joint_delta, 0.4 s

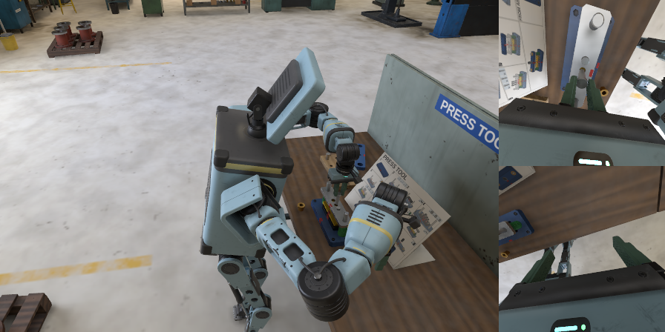R joints 131 73 -101 121 107 -100 50, 345 -350 315, 0 1 -100, 0 -100 -1, 110. L joints 100 23 -90 109 89 -90 2, 384 50 186, 0 0 -100, -99 -10 0, 20. Torso joints 506. Base. Camera -54 -941 1087, 5 80 -60, 100 -6 0

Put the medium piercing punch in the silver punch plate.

L491502497499496507497480 B500500500
